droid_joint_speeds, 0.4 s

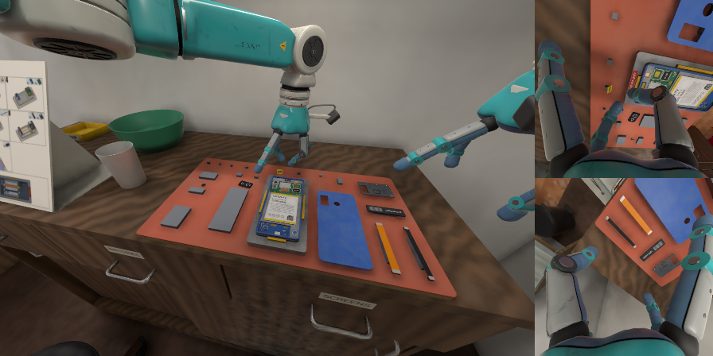R joints 58 53 -57 115 77 -95 69, 402 -210 146, 1 1 -100, 100 1 1, 90, tips 0 -52 123, 96 0 109, 0 51 123, -96 0 108. L joints 75 12 -70 49 -103 86 -73, 531 57 68, -7 4 -100, -54 -84 0, 13, tips 0 16 121, 92 0 112, 0 -11 120, -92 0 112. Torso joints 608. Base. Camera 161 19 292, 78 18 -60, 22 -98 0

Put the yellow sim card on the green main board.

[0.00, 0.00, 0.00, 0.00, 0.00, 0.00, 0.00, 0.28, 0.000, 0.000, 0.000, 0.000, 0.000, 0.000, 0.000, 0.000, 0.000, 0.000, 0.000, 0.000, 0.02, -0.08, 0.04, -0.28, 0.04, 0.00, 0.30, 0.83, 0.000, 0.006, 0.006, 0.013, 0.000, -0.013, 0.000, -0.022, 0.010, -0.012, 0.000, -0.010, 0.000, 0.000, 0.000, 0.000]
